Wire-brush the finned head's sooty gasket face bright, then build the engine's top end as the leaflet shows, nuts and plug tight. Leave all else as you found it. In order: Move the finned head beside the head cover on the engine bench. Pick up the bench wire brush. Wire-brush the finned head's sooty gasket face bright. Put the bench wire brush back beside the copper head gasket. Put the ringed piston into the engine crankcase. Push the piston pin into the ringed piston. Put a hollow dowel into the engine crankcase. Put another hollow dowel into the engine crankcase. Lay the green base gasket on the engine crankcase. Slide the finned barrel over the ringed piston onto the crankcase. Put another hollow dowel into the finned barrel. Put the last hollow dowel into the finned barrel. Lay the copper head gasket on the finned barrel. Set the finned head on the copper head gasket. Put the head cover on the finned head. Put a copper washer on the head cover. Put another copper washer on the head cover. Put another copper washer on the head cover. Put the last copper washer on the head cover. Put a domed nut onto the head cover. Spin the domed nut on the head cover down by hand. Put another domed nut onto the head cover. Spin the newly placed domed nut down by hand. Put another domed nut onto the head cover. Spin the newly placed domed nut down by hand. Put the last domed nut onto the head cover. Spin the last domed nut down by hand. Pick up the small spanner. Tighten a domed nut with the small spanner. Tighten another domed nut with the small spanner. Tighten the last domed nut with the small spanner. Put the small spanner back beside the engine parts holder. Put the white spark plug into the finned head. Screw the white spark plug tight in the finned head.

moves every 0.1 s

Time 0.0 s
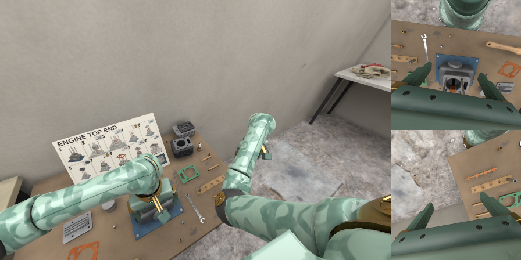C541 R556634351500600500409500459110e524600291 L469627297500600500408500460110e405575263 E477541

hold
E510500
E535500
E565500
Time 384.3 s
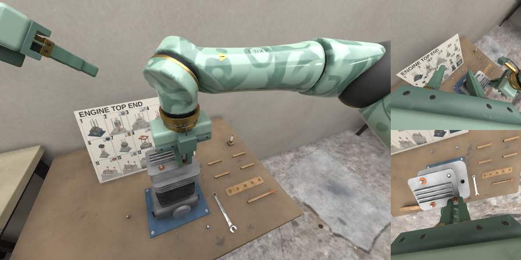C541 R492573304500600500593500536013e564517303 L442524330539571558583500444051e373531269 E500541

R501499500500500500510
R501498500
hold
R500497499
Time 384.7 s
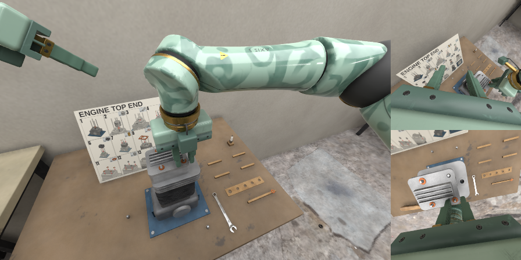C541 R493572305500600500593500536023e565517303 L442524330539571558583500444051e373531269 E500541

R500491499
R503485500
R517485501500499501500
R534491503500497502500
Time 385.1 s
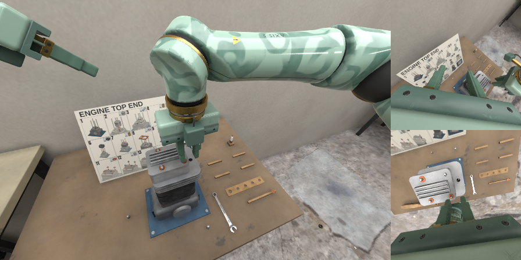C541 R497567305499600500593501537023e568514302 L442524330539571558583500444051e373531269 E500541

R548506505500496503500
R553522506499495502503
R553533507499495502500
R550537507500495501500
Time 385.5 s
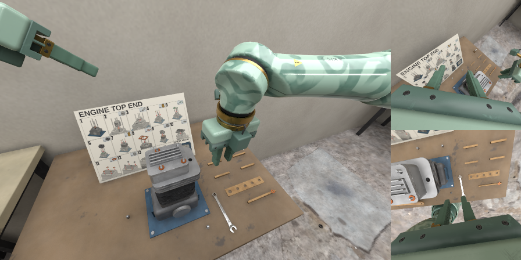C541 R516575308496600499590504543026e590520298 L442524330539571558583500444051e373531268 E500541

R548541506500496501500
R545543506500496501500
R544545506500496500500
R544545506500496499500
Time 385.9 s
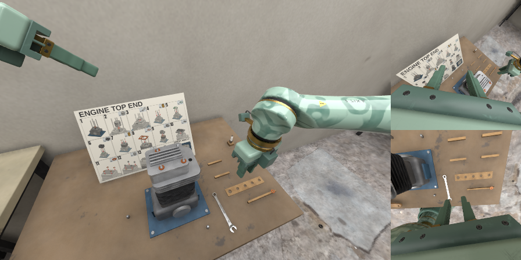C541 R537596310494600498587506549026e607531290 L442524330539571558583500444051e373531268 E500541

R544544507501496499500
R545544507501496499500
R546544506501496498500
R545543506501496497500
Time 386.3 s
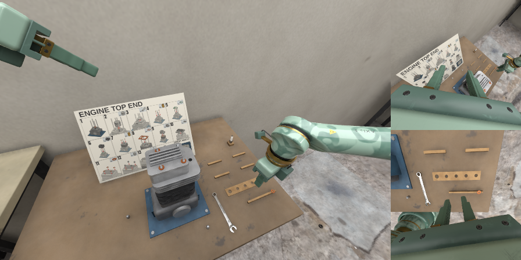C541 R556615313496600499584504554026e618539280 L442524330539571558583500444051e373531269 E500541

R541537506501497497500
R535530505501497497500
R528524504
R522519503501498498500
